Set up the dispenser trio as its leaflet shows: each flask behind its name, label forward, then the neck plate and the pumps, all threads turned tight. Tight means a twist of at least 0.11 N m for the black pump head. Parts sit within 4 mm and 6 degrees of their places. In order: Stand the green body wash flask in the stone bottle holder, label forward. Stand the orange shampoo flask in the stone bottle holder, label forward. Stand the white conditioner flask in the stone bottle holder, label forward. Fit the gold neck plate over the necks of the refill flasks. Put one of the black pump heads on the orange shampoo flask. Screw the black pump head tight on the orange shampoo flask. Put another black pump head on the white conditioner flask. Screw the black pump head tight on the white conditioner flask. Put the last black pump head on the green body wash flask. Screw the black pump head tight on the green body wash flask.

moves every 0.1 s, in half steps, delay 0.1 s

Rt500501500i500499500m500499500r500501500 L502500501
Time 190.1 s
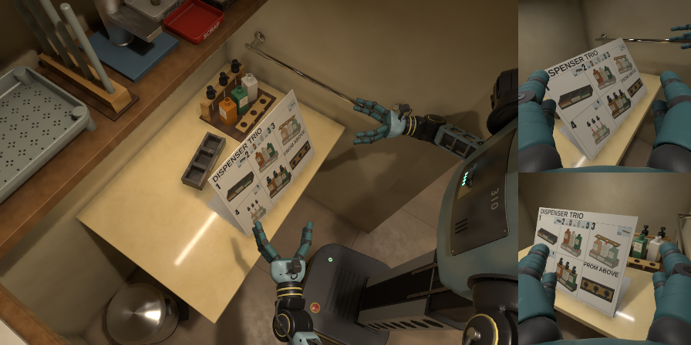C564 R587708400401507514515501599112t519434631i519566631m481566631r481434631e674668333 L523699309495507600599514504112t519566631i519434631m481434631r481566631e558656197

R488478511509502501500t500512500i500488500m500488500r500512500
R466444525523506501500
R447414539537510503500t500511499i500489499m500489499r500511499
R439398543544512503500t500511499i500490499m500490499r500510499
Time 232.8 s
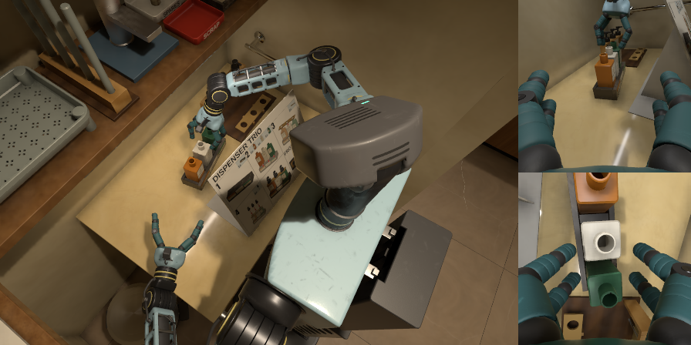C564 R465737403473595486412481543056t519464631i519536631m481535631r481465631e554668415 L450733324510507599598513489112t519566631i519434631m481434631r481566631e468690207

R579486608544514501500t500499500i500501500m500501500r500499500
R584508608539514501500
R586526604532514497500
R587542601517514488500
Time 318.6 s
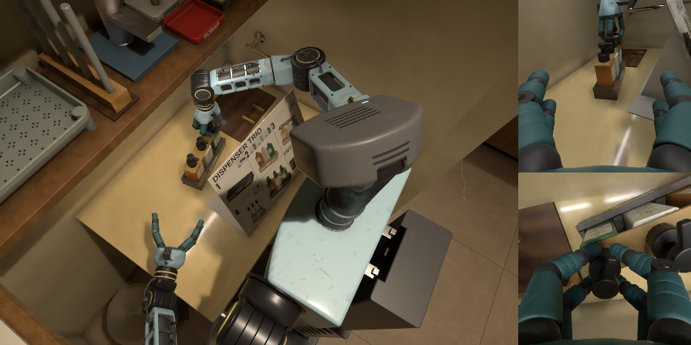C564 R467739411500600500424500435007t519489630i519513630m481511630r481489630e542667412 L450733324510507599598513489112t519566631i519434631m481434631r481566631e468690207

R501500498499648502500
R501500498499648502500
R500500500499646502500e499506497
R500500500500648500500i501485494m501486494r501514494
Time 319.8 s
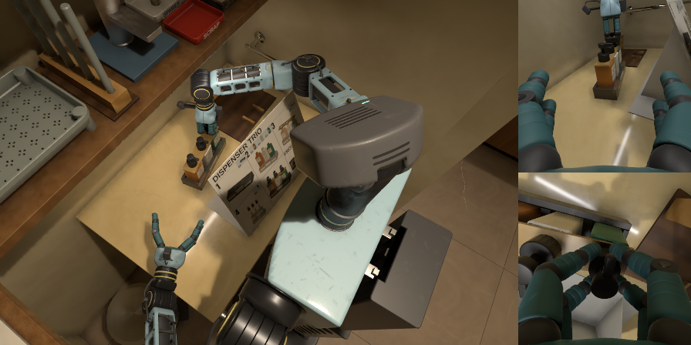C564 R467739411500600500522500598007t519489630i519513630m481511630r481489630e542671411 L450733324510507599598513489112t519566631i519434631m481434631r481566631e468690207

R503500499502646501500i501486493m501487494r501513494e499508497
R503500499502626501500t500504499i500493498m500494498r500506498
R503498499502592501500t500499500i500501500m500501500r500499500
R503498499500550500500t500498500i500502500m500502500r500498500
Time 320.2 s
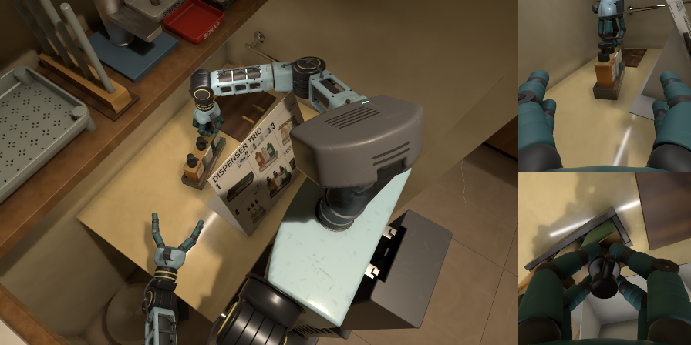C564 R467739411500600500584500554008t519488631i519513631m481512631r481488631e543673410 L450733324510507599598513489112t519566631i519434631m481434631r481566631e468690207

R503498499500516500500
R503498499500472500500
R504498502500426500500t500496500i500504500m500504500r500496500
R504498502500390500500t499492500i500507500m500508500r500493500
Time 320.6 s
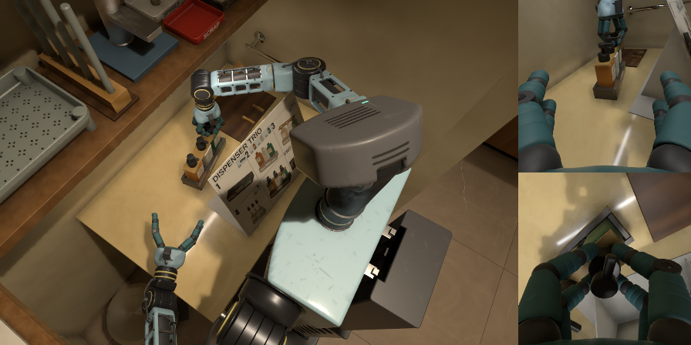C564 R467739411500600500587500549012t519487631i519515631m481513630r481486631e543674410 L450733324510507599598513489112t519566631i519434631m481434631r481566631e468690207

R502498501500372500500t499491500i500507500m500509500r500492500e496488503
R502498501500366500500t499495500i500503500m500506500r500496500
R502500501500364500500t500499500m500501500
R503500499500362500500t500501500i500499500
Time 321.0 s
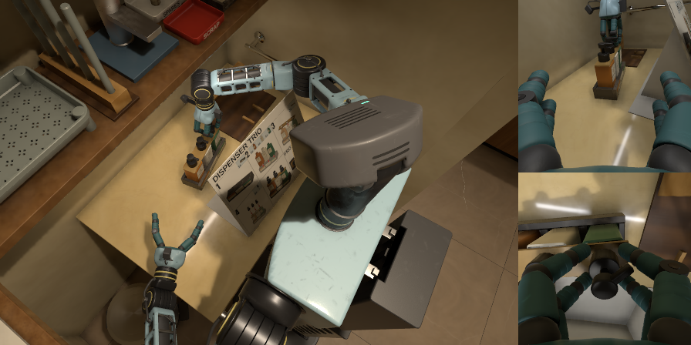C564 R467739412500600500535500594027t518478631i519522631m481522631r481479631e543672411 L450733324510507599598513489112t519566631i519434631m481434631r481566631e468690207

R503500499500362500500
R501498498500364500500e495488502
R501498498500364500500
R503498499500364500500
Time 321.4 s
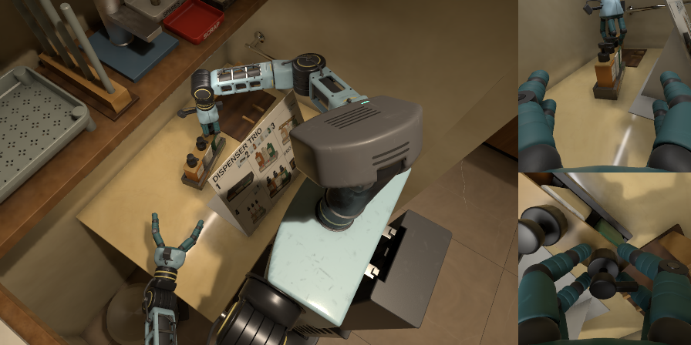C564 R467739412500600500459500591026t519479631i519521631m481521631r481479631e543671411 L450733324510507599598513489112t519566631i519434631m481434631r481566631e468690207

R502498501500364500500
R502498501500364500500
R503498499500364500500e493490501
R502500496500376500500t500504500i500496500m500496500r500504500
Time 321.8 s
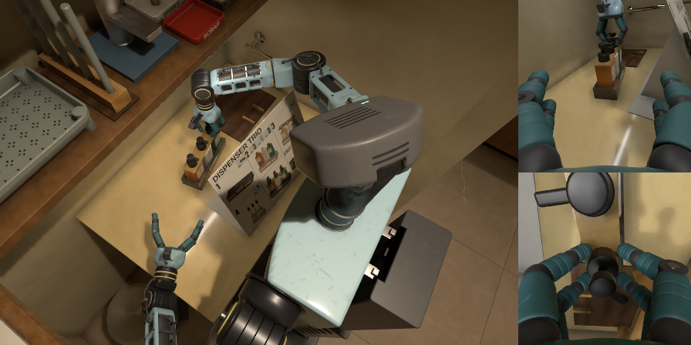C564 R467739412500600500407500537025t519479631i519521631m481521631r481479631e543670412 L450733324510507599598513489112t519566631i519434631m481434631r481566631e468690207

R502500496500394500500
R502498496500426500500t500504500i500496500r500504500
R502498496500458500500t500504500i500496500m500496500r500504500
Rt500504500i500496500r500504500
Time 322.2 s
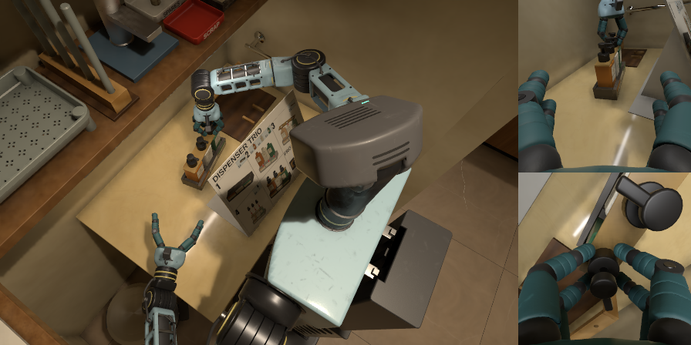C564 R467739411500600500402500482017t519483631i519517631m481517630r481483631e542668412 L450733324510507599598513489112t519566631i519434631m481434631r481566631e468690207

Rt500504500i500496500m500496500r500504500
Rt500499500i500496500m500501500r500499500
Ri500496500
Rt500503499i500497499m500496499r500505499
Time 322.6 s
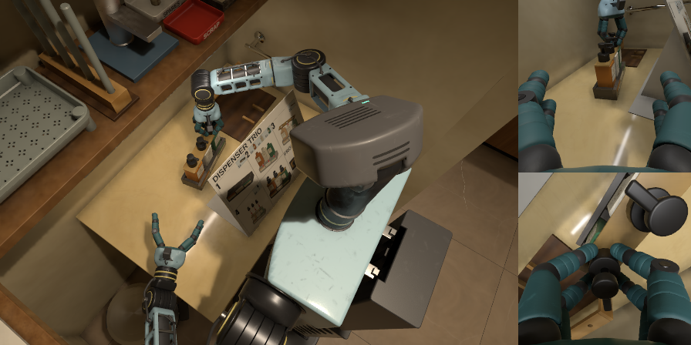C564 R467739411500600500403500477012t519485631i519513631m481516631r481484631e542668412 L450733324510507599598513489112t519566631i519434631m481434631r481566631e468690207

Rt500509498i500492497m500489497r500513496
R503500499500528500500t500509497i500491496m500488496r500514495
R503500499500572500500i500490496r500511496
R503500499500612500500i500491496e496504498
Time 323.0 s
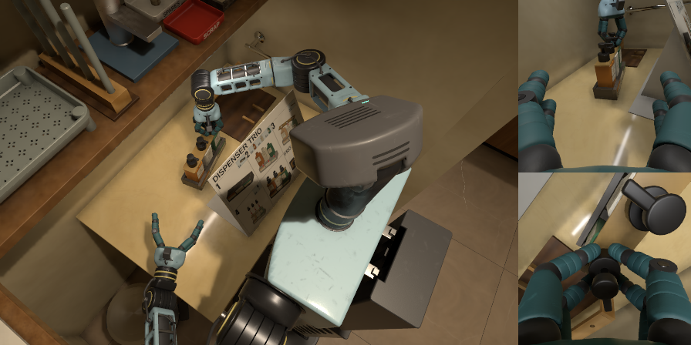C564 R467739411500600500401500484006t519489630i519511631m481514631r481487631e542668412 L450733324510507599598513489112t519566631i519434631m481434631r481566631e468690207

R500500500500632500500t500506498i500490495m500488495r500512495
R500500500500640500500t500507497i500488494m500486494r500514494
R500500500500642500500i500487494m500485494r500515494
R501500498500642500500t499507497
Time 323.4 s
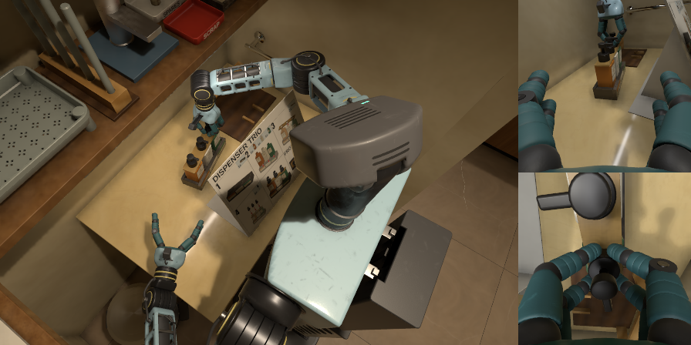C564 R467740411500600500416500554004t519490630i519510630m481513630r481487631e542669411 L450733324510507599598513489112t519566631i519434631m481434631r481566631e468690207

R501500498499642502500e499506497
R501500498499642502500
R502500501499642502500
R502500501500642500500
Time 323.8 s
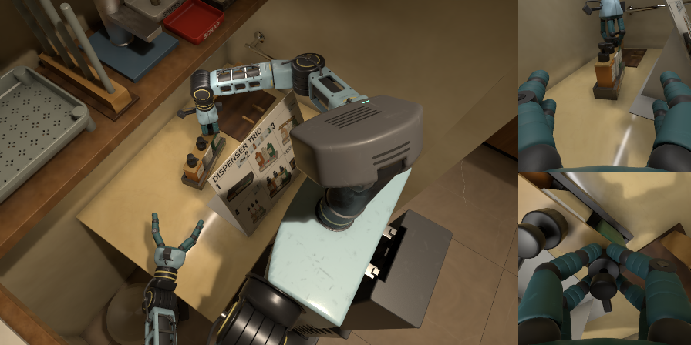C564 R467740411500600500480500598004t519490629i519510630m481513630r481487631e542671411 L450733324510507599598513489112t519566631i519434631m481434631r481566631e468690207

R502500501500642500500
R500498500502614501500e499506497
R501498498502572501500
R501498498
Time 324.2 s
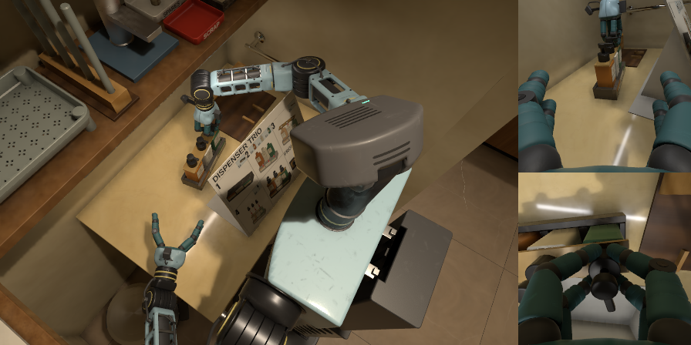C564 R467740411500600500551500586004t519490630i519510630m481513630r481488630e543673410 L450733324510507599598513489112t519566631i519434631m481434631r481566631e468690207

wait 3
Rm500486494
Rt500502499i500494497m500492497r500507497
Rt500494501i500504500m500501500r500497500
Rt500490502i500511502m500507501r500491501
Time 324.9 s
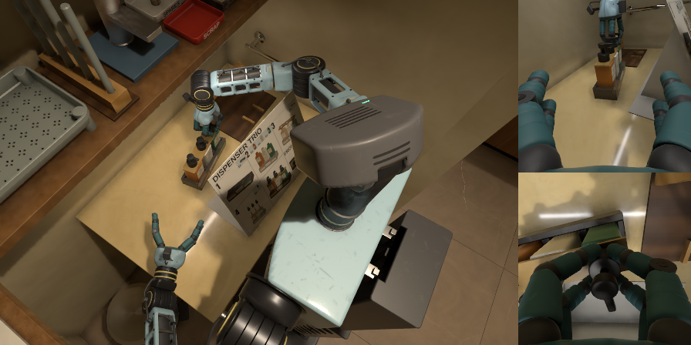C564 R467740411500600500557500582005t519489630i519510630m481514630r481488630e543673410 L450733324510507599598513489112t519566631i519434631m481434631r481566631e468690207

Rt500490502i500512502m500508501r500491501
Rt500493501i500511501m500508501r500491501
Rt500498500i500505500r500496500
Ri500501500m500501500r500499500
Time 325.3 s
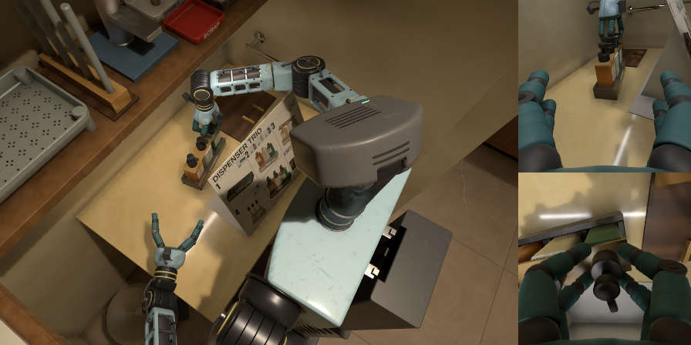C564 R467740411500600500558500582027t519478632i519522631m481521631r481479631e543672410 L450733324510507599598513489112t519566631i519434631m481434631r481566631e468690207

R504500500500494500500t500499500i500501500m500501500r500498500
R504500500500468500500
R504492500500448500500r500499500
R503460499500452500500
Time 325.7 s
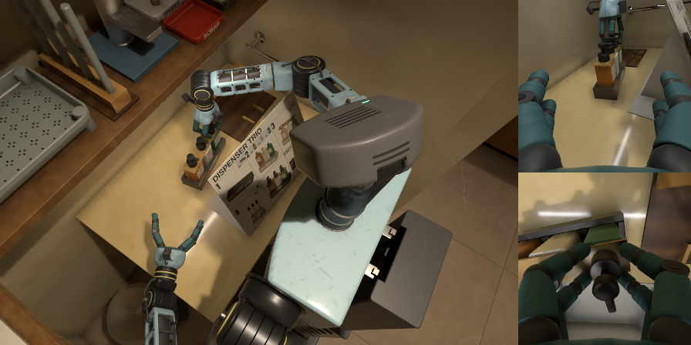C564 R467740411500600500550500586029t519478631i519523631m481523631r481477631e543673411 L450733324510507599598513489112t519566631i519434631m481434631r481566631e468690207

R503426499
R506408501500488500500
R519412507504494502500t500493500i500506500m500506500r500494500e520462518
R548436520508490506500t500482500i500518500m500518500r500482500
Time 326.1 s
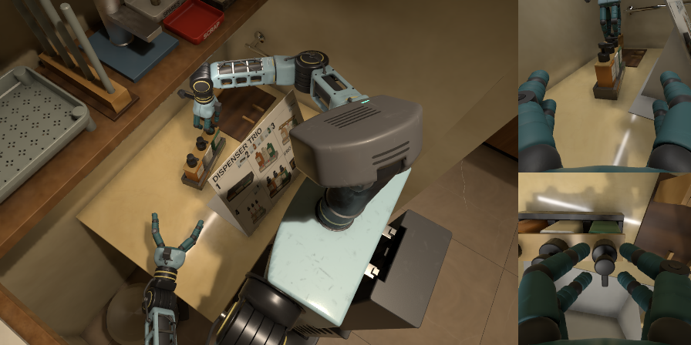C564 R467729412500600501535500594030t519477632i519523631m481523631r481477631e544669412 L450733324510507599598513489112t519566631i519434631m481434631r481566631e468690207

R580462536515484509500t500479500i500521500m500522500r500478500
R608486548519478511500
R625498554523476513500m500509499
R628504556524474511500
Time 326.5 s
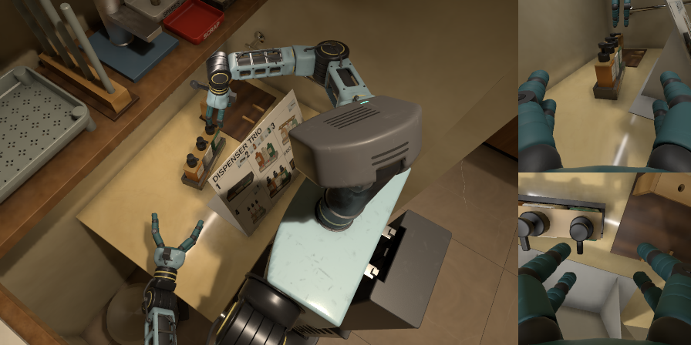C564 R479723417493599509526493596071t519456632i519543631m481544632r481457631e557664416 L450733324510507599598513489112t519566631i519434631m481434631r481566631e468690207

R628506556525474512500
R628508556526474510500
R618506551524478509500
R583504535517484506500
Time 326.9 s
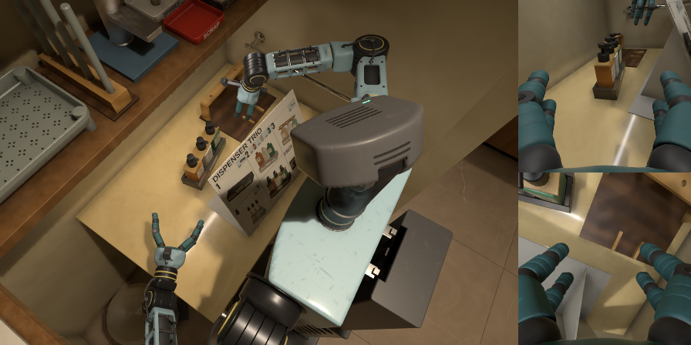C564 R500724427484596522513480597074t519455632i519545631m481546631r481454631e581659416 L450733324510507599598513489112t519566631i519434631m481434631r481566631e468690207

R545502517
R515500505
hold
hold
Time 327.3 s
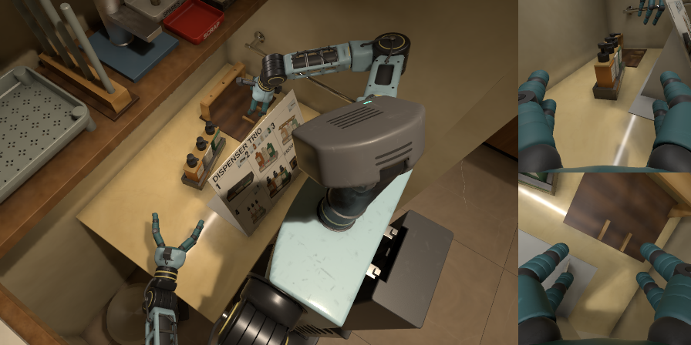C564 R508724431481595526508475597074t519455632i519545631m481546631r481454631e592654413 L450733324510507599598513489112t519566631i519434631m481434631r481566631e468690207

hold
hold
hold
hold
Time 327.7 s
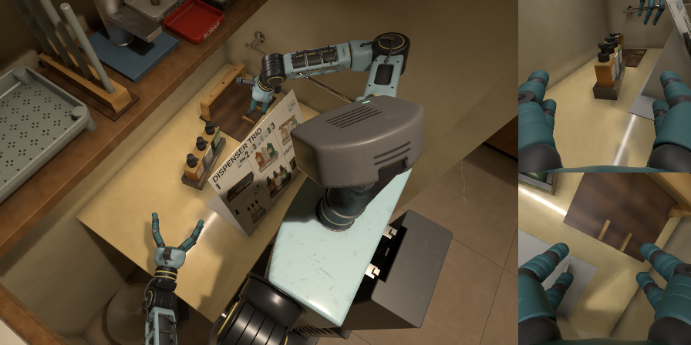C564 R508724431481595526508475597074t519455632i519545631m481546631r481454631e593654413 L450733324510507599598514489112t519566631i519434631m481434631r481566631e468690207

hold
hold
hold
hold
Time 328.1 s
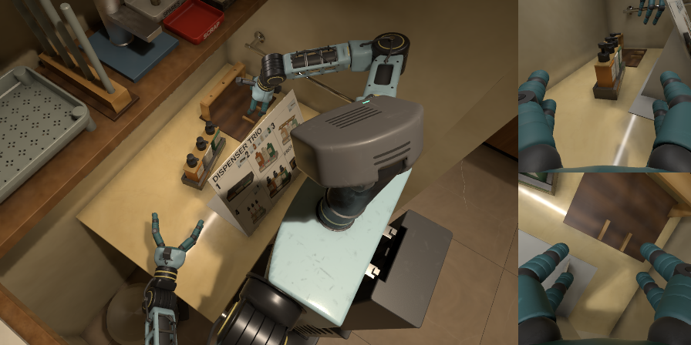C564 R508724431481595526508475597074t519455632i519545631m481546631r481454631e592654413 L450733324510507599598513489112t519566631i519434631m481434631r481566631e468690207

hold
hold
hold
hold
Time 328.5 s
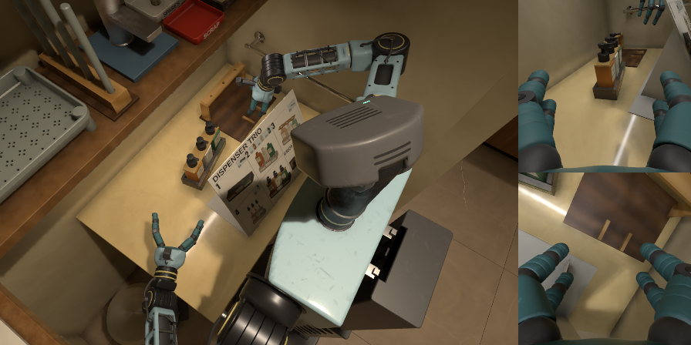C564 R508724431481595526508475597074t519455632i519545631m481546631r481454631e592654413 L450733324510507599598513489112t519566631i519434631m481434631r481566631e468690207

done
